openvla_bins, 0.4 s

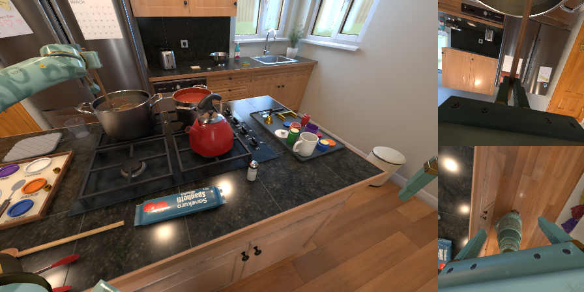R 403 115 279, 0 78 63, 76 41 -51, 110. L -482 -317 595, -36 -48 80, -93 23 -29, 11. Base. Head 21 39. Camera 504, 0 -78 -63

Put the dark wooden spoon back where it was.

128 128 128 128 128 128 255 165 106 155 128 128 128 0 128 128 128 128 128
